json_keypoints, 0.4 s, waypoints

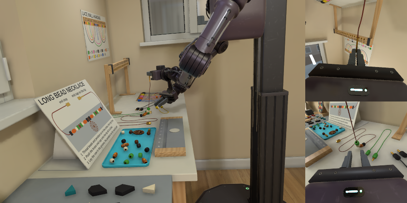R 429 -219 57, 66 66 -34, 71 -71 -1, 25. L 457 -169 250, 71 -70 -1, 70 71 0, 3. Base. Camera 305 1141 417, 11 -96 -24, -99 -9 -8
{"right": {"points": [349.4, -299.1, 97.6, 413.4, -203.5, 56.9, 444.9, -235.2, 56.6]}, "left": {"points": [371.6, -84.2, 251.5, 465.0, -160.5, 250.0, 448.5, -177.0, 250.1]}, "base": [0.0, 0.0, 0.000]}

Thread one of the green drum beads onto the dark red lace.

{"right": {"points": [349.2, -299.0, 97.6, 413.2, -203.3, 57.0, 444.8, -235.0, 56.7]}, "left": {"points": [371.2, -84.3, 251.7, 463.4, -161.8, 250.3, 449.3, -175.9, 250.3]}, "base": [-0.1, 0.2, 0.000]}
